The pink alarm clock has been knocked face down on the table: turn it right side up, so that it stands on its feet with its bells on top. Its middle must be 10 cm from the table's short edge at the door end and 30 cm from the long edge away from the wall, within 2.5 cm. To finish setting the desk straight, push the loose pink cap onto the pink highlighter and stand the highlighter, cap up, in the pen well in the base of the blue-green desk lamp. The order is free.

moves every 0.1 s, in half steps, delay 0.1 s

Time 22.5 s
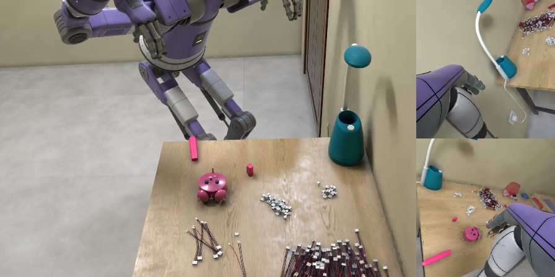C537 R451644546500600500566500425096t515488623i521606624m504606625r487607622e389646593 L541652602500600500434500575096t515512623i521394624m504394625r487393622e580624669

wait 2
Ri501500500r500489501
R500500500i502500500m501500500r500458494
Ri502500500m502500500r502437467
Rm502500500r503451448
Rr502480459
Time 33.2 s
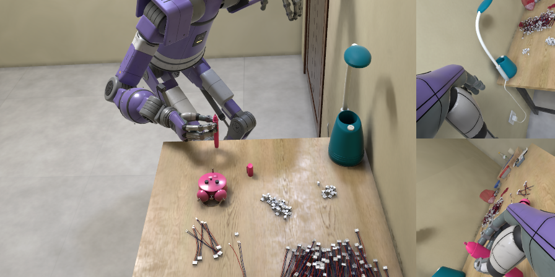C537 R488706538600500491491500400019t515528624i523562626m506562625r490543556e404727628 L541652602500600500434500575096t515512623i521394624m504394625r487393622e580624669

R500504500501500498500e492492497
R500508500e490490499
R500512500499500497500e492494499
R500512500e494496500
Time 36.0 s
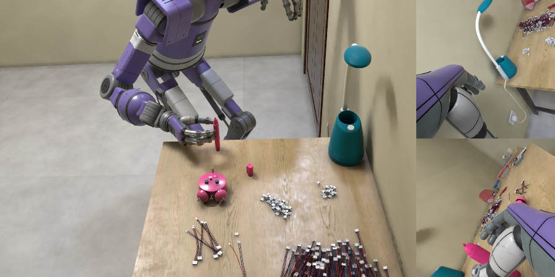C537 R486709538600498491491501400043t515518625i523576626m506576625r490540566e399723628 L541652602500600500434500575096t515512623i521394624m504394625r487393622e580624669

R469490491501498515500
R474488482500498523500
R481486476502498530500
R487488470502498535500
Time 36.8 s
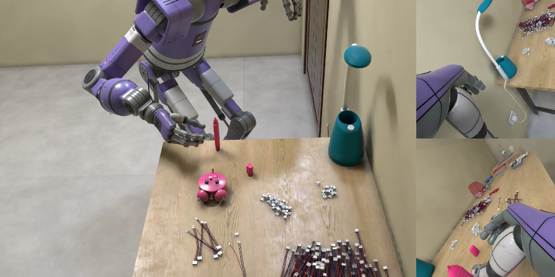C537 R479707529593537495495500400043t515518625i523576626m506576625r490540566e391707611 L541652602500600500434500575096t515512623i521394624m504394625r487393622e580624669

R541510464502496537500
R545514463502498537500
R549512464500498536500
R546512466500498536500
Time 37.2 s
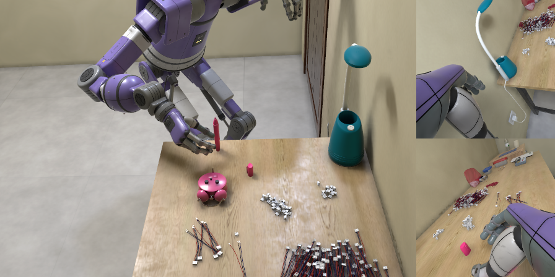C537 R488710521579562498498500400043t515518625i523576626m506576625r490540566e395695592 L541652602500600500434500575096t515512623i521394624m504394625r487393622e580624669

R540512466500498534500e550470433
R538512465501498532500e568512446
R542512471502498530500
R542510473501498528500
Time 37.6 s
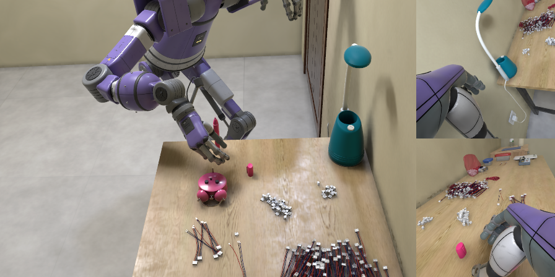C537 R496714514561579499499500400043t515518625i523576626m506576625r490540566e409694580 L541652602500600500434500575096t515512623i521394624m504394625r487393622e580624669

R534508476500498523500
R524504485500498517500
R513502492
R505500498499500502500
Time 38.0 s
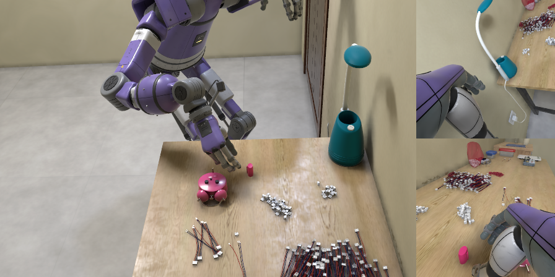C537 R502716509548588501501501400043t515518625i523576626m506576625r490540566e419696575 L541652602500600500434500575096t515512623i521394624m504394625r487393622e580624669

hold
R500500500
hold
R504502499
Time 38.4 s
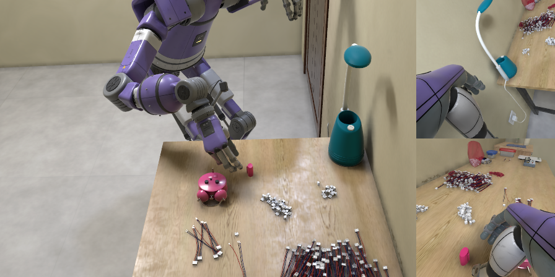C537 R503716509547588500500500400043t515518625i523576626m506576625r490540566e419696575 L541652602500600500434500575096t515512623i521394624m504394625r487393622e580624669

R508502501
R517506500500502500500
R526512499499504502500
R530516500
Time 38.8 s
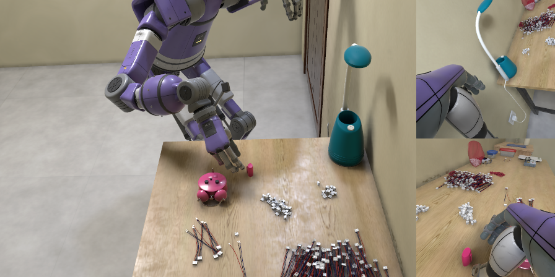C537 R505717509547588500499500400043t515518625i523576626m506576625r490540566e423698574 L541652602500600500434500575096t515512623i521394624m504394625r487393622e580624669

R530520500500502500500
R523522500
R515522501500502500500
R508518501
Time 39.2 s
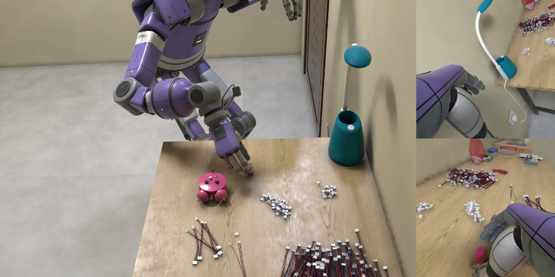C537 R511721509547588499498500400043t515518625i523576626m506576625r490540566e428701574 L541652602500600500434500575096t515512623i521394624m504394625r487393622e580624669

R504510499
R501506498
hold
hold
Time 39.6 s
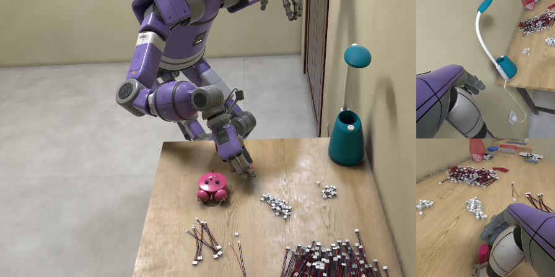C537 R512724509547588499497500400043t515518625i523576626m506576625r490540566e428702574 L541652602500600500434500575096t515512623i521394624m504394625r487393622e580624669

hold
Rt500505500i500493500m500495500
hold
Rt500505500i500493500m500495500
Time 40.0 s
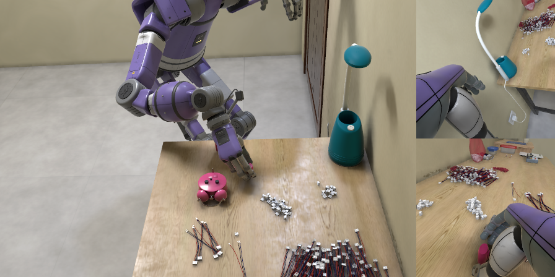C537 R512724509547588499497500400038t515520625i524573626m506573625r490540566e428702574 L541652602500600500434500575096t515512623i521394624m504394625r487393622e580624669

Rt500505500i500493500m500495500
Rt500505499i500493499m500495500
Rt500505499i500493499m500495500
Rt500504500i500494500m500495500
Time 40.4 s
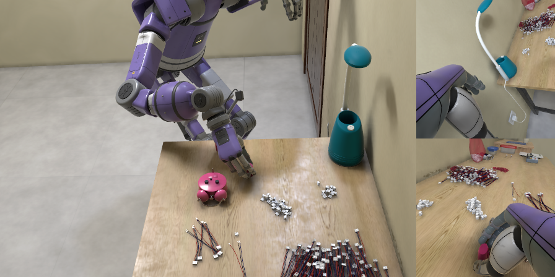C537 R512724509547588499497500400024t515526624i524564625m506567625r490540566e428702574 L541652602500600500434500575096t515512623i521394624m504394625r487393622e580624669

Rt500498500i501500500m500495500
Ri500501500m500495500
Rt500505499i499496499m500499499
Rt501515497i499491498m500497498r500501498
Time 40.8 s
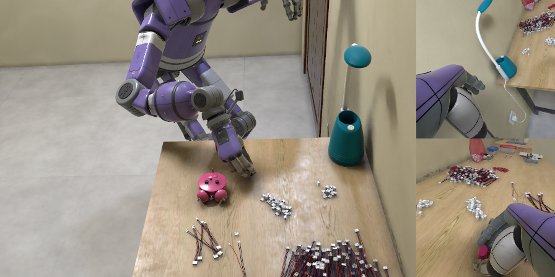C537 R512724509547588499497500400023t515525624i524563626m506562626r490540566e428702574 L541652602500600500434500575096t515512623i521394624m504394625r487393622e580624669

Rt501522494i498489497m500494497r500500497
R500496500m500492497r500500497
R500490500t502519494i498489496r500500497
R497478503i498488496m499491496r500500497
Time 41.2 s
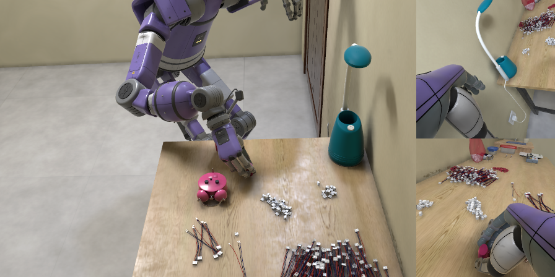C537 R512723509547588499497500400018t514529624i524561626m506563625r490540563e428701574 L541652602500600500434500575096t515512623i521394624m504394625r487393622e580624669

R494466511t503519494r500500497
R486450521t503520494r500501497
R478438532500502500500t502517496i499490497m500493498r500501497
R467430544500504500500t502515496i499491497m500494498e460466498
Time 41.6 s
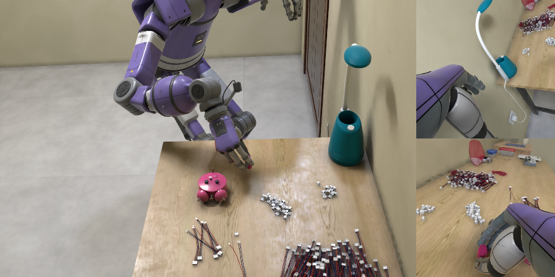C537 R509714512547588499497500400018t515529624i524560626m506562625r490541559e425698574 L541652602500600500434500575096t515512623i521394624m504394625r487393622e580624669

R462426552t502517495i498490496m500493497r500501498
R459424555500502500500t503519494i497489496m500492497
R460430558502504501500t503521493i497488496m500491496r500501499
R460442558r500501499
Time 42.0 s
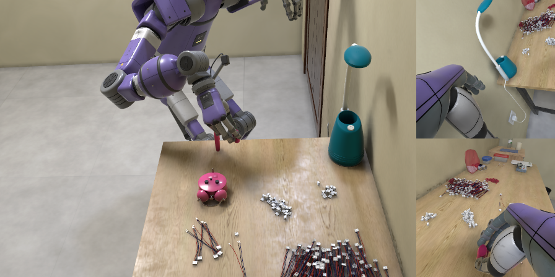C537 R501698523547588497494499400017t514529624i524560625m506562625r490542556e415690574 L541652602500600500434500575096t515512623i521394624m504394625r487393622e580624669

R461460556502502501500
R463478550
R467492544
R475500534e456466522
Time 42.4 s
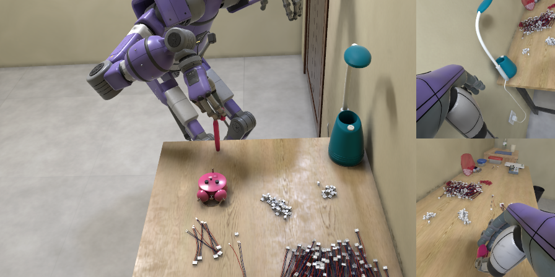C537 R493690535547588496492500400017t515529624i524560626m506562625r490543555e405683578 L541652602500600500434500575096t515512623i521394624m504394625r487393622e580624669

R484502522500500500500t503518495i498489496m500493498
R492502512t503514496i499490497m500495498
hold
Rm500494498
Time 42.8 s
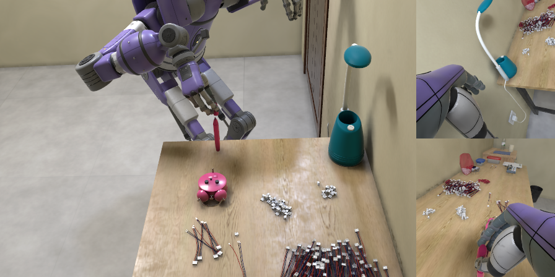C537 R489691539547588496492499400018t515529624i524561626m506562625r490543555e401679580 L541652602500600500434500575096t515512623i521394624m504394625r487393622e580624669

hold
hold
R499502497502502501500t503517495i497489496m500493497
R499504497504504501500
